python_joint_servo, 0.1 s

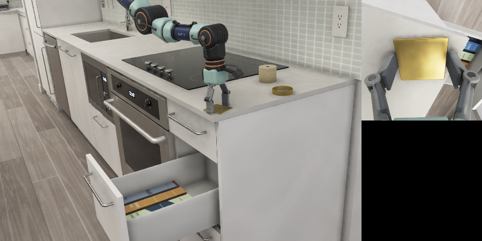R joints -25 52 37 0 -87 -4, 560 256 925, 3 2 -100, 47 -88 0, 69. Torso joints 343. Base. Camera 1676 -208 1347, -90 27 -36, 31 95 -7
arm.servo_j([-0.428, 0.914, 0.646, 0.002, -1.521, -0.067])
arm.gripper.move(0.069)
torso.move(0.343)
base.move(0.000, 0.000, 0.000)

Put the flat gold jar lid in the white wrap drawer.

arm.servo_j([-0.428, 0.910, 0.646, 0.001, -1.517, -0.066])
arm.gripper.move(0.056)
